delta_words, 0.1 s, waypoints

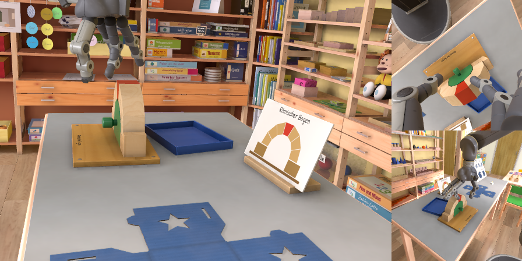R -201 134 895, -3 100 1, 37 0 93, 59, tips 0 -42 175, 30 124 157, 0 40 178, -30 125 157. Base. Camera 1041, 2 28 96, 100 -7 0

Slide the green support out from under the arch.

R left 7 down 11 near 3 tipnear 1 ccw 8 tipright 3 open 1t500500500i500500500m500501500r500500500 B500500500
